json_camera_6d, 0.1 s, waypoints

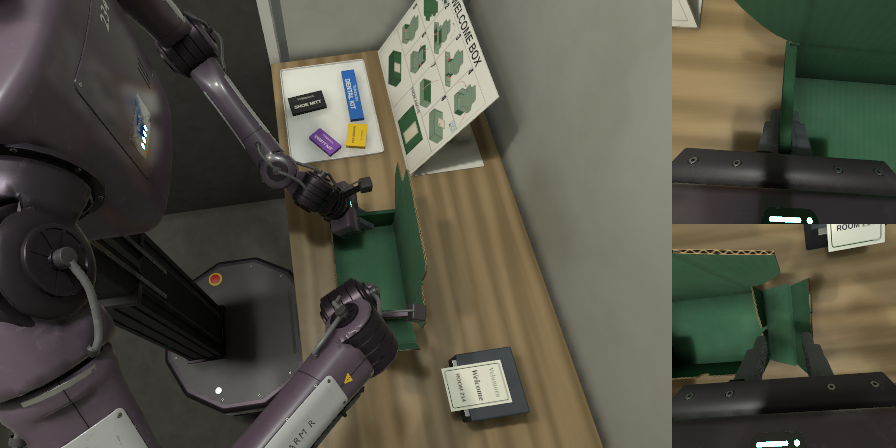R 77 191 821, 28 35 89, 9 92 -39, 40. L 73 -4 1051, 58 29 77, 9 91 -41, 9. Base. Camera 1775, -3 -42 -91
{"right": {"position": [0.077, 0.191, 0.821], "rotation": [0.956, -0.186, -0.228, 0.086, 0.918, -0.388], "gripper": 0.040}, "left": {"position": [0.073, -0.004, 1.051], "rotation": [0.813, -0.308, -0.495, 0.093, 0.907, -0.412], "gripper": 0.009}, "base": [0.000, 0.000, 0.000]}

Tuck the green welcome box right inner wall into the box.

{"right": {"position": [0.086, 0.251, 0.806], "rotation": [0.963, -0.137, -0.231, 0.088, 0.974, -0.209], "gripper": 0.030}, "left": {"position": [0.073, -0.002, 1.059], "rotation": [0.802, -0.312, -0.509, 0.099, 0.910, -0.402], "gripper": 0.000}, "base": [0.000, 0.000, 0.000]}
